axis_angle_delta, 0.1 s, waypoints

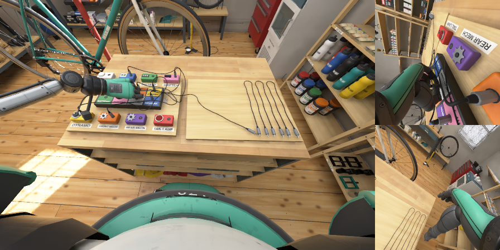R 572 -301 431, 0 0 -100, 100 0 0, 96, tips 15 -12 123, 21 106 124, 4 106 125, -13 107 122, -28 104 102. L 508 258 52, 57 -7 -82, 0 100 -8, 0, tips 15 -37 105, 18 -58 110, 6 -45 62, -10 -43 56, -22 -42 51. Base. Head 3 53. Camera 120 3 472, 51 3 -86, 5 -100 -1

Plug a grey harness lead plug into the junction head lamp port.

right position: 0.1 0.1 0.0; rotation: 0.41 -0.70 -0.58 0.1
left position: 0.0 0.0 0.6; rotation: 0.36 -0.93 -0.05 0.7; gripper: 1.0; thumb: 0.3 0.9 0.3; index: -0.1 -0.7 -0.2; middle: 0.0 0.1 1.2; ring: 0.0 0.3 0.6; little: 0.1 0.2 0.7
base: 0.0 0.0 0.0
head: 0.6 -0.7
